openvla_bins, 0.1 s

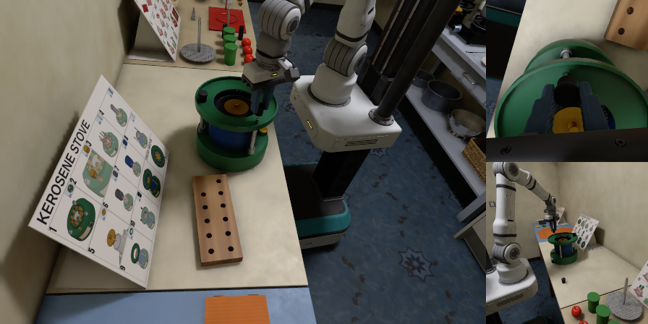R 44 -145 799, -13 67 73, -83 33 -45, 24. Base. Camera 722, 13 -67 -73

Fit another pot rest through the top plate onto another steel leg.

127 130 131 128 128 128 1 128 128 128
